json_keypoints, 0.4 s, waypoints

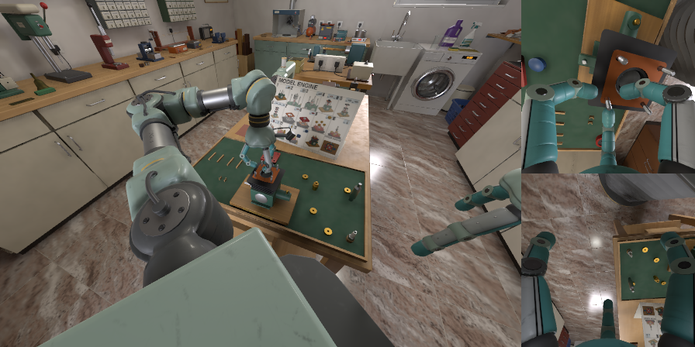R 383 -3 292, 0 0 -100, 0 100 0, 142, tips 0 -82 147, 71 41 147, -71 41 147. L 296 439 141, -3 -15 -99, -17 -97 16, 33, tips 0 25 132, 21 -11 132, -21 -12 132. Base. Head 59 45. Camera 67 72 539, 37 61 -70, 85 -52 0
{"right": {"points": [383.1, -2.5, 412.4, 382.6, -83.7, 292.4, 382.8, 78.4, 292.3], "thumb": [0.0, -81.8, 146.7], "index": [70.7, 40.8, 146.7], "middle": [-70.7, 40.8, 146.7]}, "left": {"points": [300.2, 457.3, 259.3, 291.7, 413.2, 144.9, 300.4, 464.5, 136.6], "thumb": [0.0, 25.1, 132.0], "index": [21.3, -11.1, 132.5], "middle": [-20.9, -11.5, 132.3]}, "base": [0.0, 0.0, 0.000], "head": [1.022, 0.779]}

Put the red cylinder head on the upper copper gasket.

{"right": {"points": [383.4, -2.3, 412.2, 383.0, -83.3, 292.2, 383.2, 78.8, 292.2]}, "left": {"points": [300.1, 456.3, 277.8, 291.3, 410.7, 163.6, 300.8, 465.8, 154.9], "thumb": [0.0, 26.5, 132.1], "index": [23.3, -13.1, 132.5], "middle": [-23.5, -14.0, 132.4]}, "base": [0.0, -0.1, -0.001]}
